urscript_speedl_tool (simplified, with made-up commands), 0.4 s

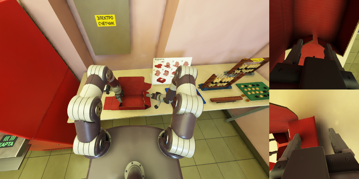R 158 760 460, -45 72 53, 85 53 1, 77. L -132 762 440, 10 100 0, -3 1 -100, 60. Base. Head 0 54. Camera 848, 0 81 58, 100 0 0

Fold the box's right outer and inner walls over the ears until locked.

right: speedl(in_tool([-0.038, -0.087, 0.063, -0.03, -0.01, -0.03]), a=5)
right: rq_move(64)
left: speedl(in_tool([-0.001, 0.001, 0.000, 0.00, 0.00, 0.00]), a=5)
left: rq_move(91)
set_base([0.000, 0.000, 0.000])
set_head([0.00, 0.00])
